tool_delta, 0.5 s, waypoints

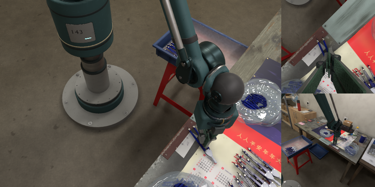R 225 849 375, 0 100 -1, 99 0 11, 0. Camera 1635, 0 83 55, 100 0 0

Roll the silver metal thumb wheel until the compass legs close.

R479508505500501500500
